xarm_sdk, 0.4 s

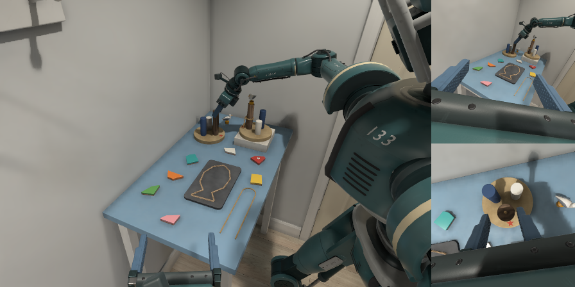R 464 -580 142, 47 -15 -87, -27 -96 2, 46. L 448 176 263, 20 -98 -7, -98 -20 -5, 110. Base. Camera 351 457 673, 9 -82 -56, -99 -12 2
right.set_servo_cartesian([464.1, -580.2, 141.9, 179.0, -29.1, -15.3])
right.set_gripper_position(353)
left.set_servo_cartesian([447.7, 176.3, 262.5, -146.2, -85.2, -112.2])
left.set_gripper_position(850)
base.move(0.0, 0.0, 0.0)

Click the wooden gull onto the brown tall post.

right.set_servo_cartesian([453.0, -494.2, 153.7, 179.1, -29.7, -10.2])
left.set_servo_cartesian([447.6, 176.4, 262.5, -146.2, -85.2, -112.3])
base.move(-0.1, 0.0, 0.0)
